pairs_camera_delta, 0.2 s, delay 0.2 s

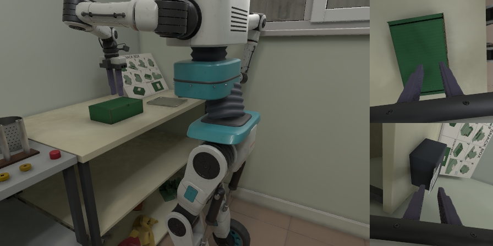R 129 -253 1548, -73 1 68, -28 -92 -28, 30. L -321 -144 1145, 4 92 38, 85 17 -49, 37. Base. Camera 1143, -1 -94 -33

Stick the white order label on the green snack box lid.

R: position x=-28 y=+3 z=+25 rotation rx=+0.3 ry=-0.3 rz=+2.3 | L: position x=-23 y=-43 z=+48 rotation rx=+5.5 ry=+1.1 rz=-3.2 | base forward=+0 left=+0 turn_left=+0.0
